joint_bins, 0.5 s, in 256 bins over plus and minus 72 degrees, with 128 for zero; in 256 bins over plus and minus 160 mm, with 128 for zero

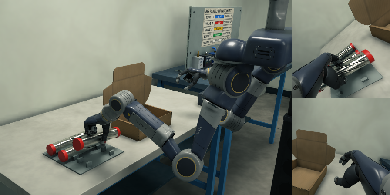R joints -29 28 71 114 38 -89 -25, 514 -231 188, 44 53 -73, 88 -11 46, 46, tips 15 16 124, 23 77 125, 6 77 125, -10 40 66, -22 39 59. L joints 59 28 -42 99 28 -75 -9, 527 354 81, 13 0 -99, -99 0 -13, 31, tips 15 -24 124, 23 -70 125, 6 -69 125, -10 -40 59, -21 -40 53. Torso joints 543. Base. Camera -277 1097 610, 58 -75 -31, -78 -62 4

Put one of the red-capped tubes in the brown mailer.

128 128 128 128 128 128 128 123 128 128 128 128 128 128 128 128 128 128 128 128 128 128 128 104 127 119 134 103 140 161 35 128 128 128 128 128 128 128 128 128 127 127 126 128 127 127 128 128 128 128
